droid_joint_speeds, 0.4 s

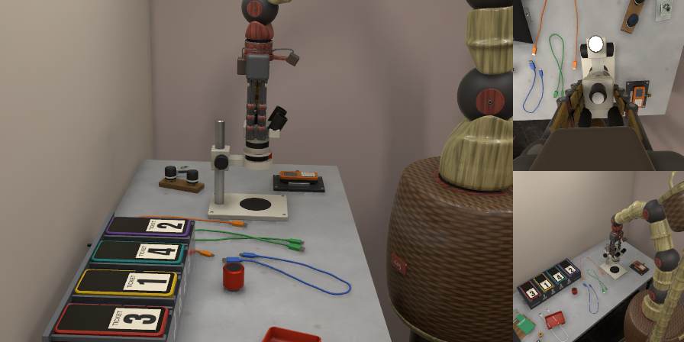R joints 35 7 22 103 0 47 -16, 447 -293 213, 0 0 -100, -33 -94 0, 57. Torso joints 262. Camera 910 1081 651, -30 -89 -35, -95 31 3

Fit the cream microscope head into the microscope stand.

[0.00, 0.03, 0.04, 0.01, 0.00, -0.08, 0.00, 0.64, 0.000]
